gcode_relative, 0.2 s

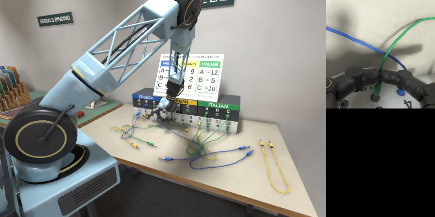R 692 212 42, -2 35 -93, -40 86 33, 0, tips 0 -13 159, 30 98 175, 0 9 160, -30 98 175. Base. Camera 5 -466 501, 66 66 -36, 70 -72 -2

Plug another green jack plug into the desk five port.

G91 G1 X0.4 Y0.1 Z-0.3
M100 (thumb) 0.0 1.4 -1.4
M100 (index) 0.0 -3.5 1.9
M100 (middle) 0.0 -3.5 -3.5
M100 (ring) 0.0 -4.1 1.7
